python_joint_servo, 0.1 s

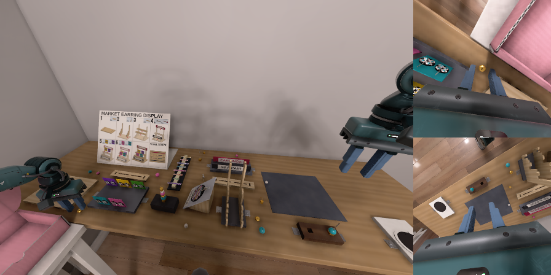R joints 95 79 -67 115 -76 115 -116, 350 -373 300, 1 0 -100, 42 91 1, 31. L joints 85 70 -106 79 -88 69 -160, 456 487 32, 0 0 -100, -18 98 0, 31. Torso joints 437. Base. Camera 119 -4 538, 86 -3 -52, -4 -100 0
right.servo_j([1.665, 1.374, -1.168, 2.003, -1.332, 2.002, -2.022])
right.gripper.move(0.031)
left.servo_j([1.482, 1.215, -1.848, 1.384, -1.538, 1.209, -2.792])
left.gripper.move(0.031)
torso.move(0.437)
base.move(0.000, 0.000, 0.000)

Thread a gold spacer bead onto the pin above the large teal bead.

right.gripper.move(0.032)
left.servo_j([1.458, 1.202, -1.849, 1.362, -1.535, 1.185, -2.878])
